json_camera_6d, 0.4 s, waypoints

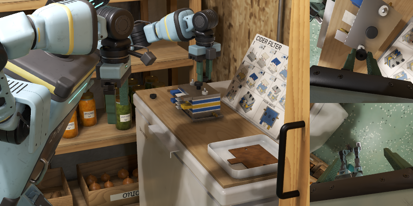R -87 15 1228, 3 93 35, -17 35 -92, 110. L 178 -94 1867, 1 93 36, 83 -21 52, 27. Base. Camera 748, -3 -93 -35
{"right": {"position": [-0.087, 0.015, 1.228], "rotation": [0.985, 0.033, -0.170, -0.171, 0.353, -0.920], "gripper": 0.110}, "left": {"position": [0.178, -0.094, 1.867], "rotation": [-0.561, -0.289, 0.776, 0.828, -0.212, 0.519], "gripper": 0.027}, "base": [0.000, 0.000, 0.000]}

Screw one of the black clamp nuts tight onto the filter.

{"right": {"position": [-0.087, 0.014, 1.229], "rotation": [0.985, 0.033, -0.170, -0.171, 0.354, -0.920], "gripper": 0.110}, "left": {"position": [0.182, -0.076, 1.871], "rotation": [-0.583, -0.276, 0.765, 0.812, -0.225, 0.538], "gripper": 0.000}, "base": [0.000, 0.000, 0.000]}
